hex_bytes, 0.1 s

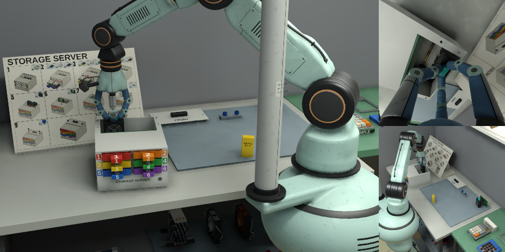R -210 620 1370, 0 100 1, -16 -1 99, 15, tips 0 -6 145, 18 9 146, -19 10 146. Base. Camera 763, 1 43 90, 100 -2 0

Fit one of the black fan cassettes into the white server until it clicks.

8007FF829800800800FEF800800800800800800800800800800800800
